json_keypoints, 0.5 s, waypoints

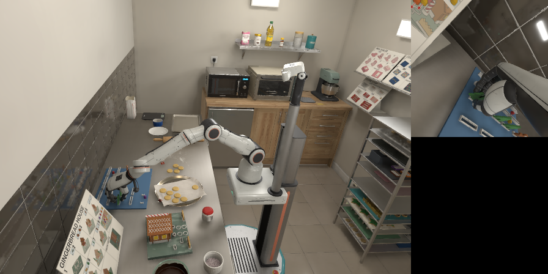R 856 139 45, 4 -24 -97, 100 -1 4, 17, tips 21 48 177, 34 86 178, 9 86 178, -14 57 94, -30 56 84. Base. Camera 558 1387 1100, -12 -88 -46, -99 11 6
{"arm": {"points": [851.0, 167.9, 161.2, 837.1, 139.1, 44.0, 873.9, 138.9, 45.5], "thumb": [20.7, 47.7, 176.8], "index": [33.6, 85.7, 177.8], "middle": [8.8, 85.9, 177.9], "ring": [-14.0, 56.7, 93.5], "little": [-29.9, 55.6, 84.3]}, "base": [0.0, 0.0, 0.000]}

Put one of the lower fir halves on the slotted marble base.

{"arm": {"points": [851.4, 167.6, 161.0, 844.1, 138.8, 44.1, 867.7, 138.6, 45.1], "thumb": [21.3, 55.7, 176.8], "index": [33.6, 79.0, 177.9], "middle": [8.8, 78.4, 178.0], "ring": [-14.1, 56.3, 92.9], "little": [-30.0, 55.7, 83.9]}, "base": [0.0, 0.2, 0.000]}
